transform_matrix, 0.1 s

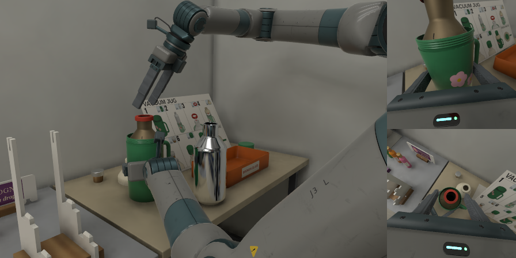R 685 -242 291, 53 0 -85, -1 -100 0, 82. L 705 -258 91, 59 -77 -24, -80 -61 0, 109. Camera 295 502 387, 31 -93 -21, -95 -31 0
right matrix: 0.850 -0.006 0.527 0.685 -0.006 -1.000 -0.003 -0.242 0.527 -0.001 -0.850 0.291; gripper: 0.082
left matrix: 0.144 -0.796 0.588 0.705 -0.192 -0.605 -0.773 -0.258 0.971 -0.001 -0.240 0.091; gripper: 0.109

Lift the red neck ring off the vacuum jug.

right matrix: 0.851 -0.007 0.526 0.688 -0.006 -1.000 -0.003 -0.243 0.526 -0.001 -0.851 0.283
left matrix: 0.145 -0.796 0.588 0.705 -0.192 -0.606 -0.772 -0.258 0.971 -0.001 -0.241 0.090; gripper: 0.099
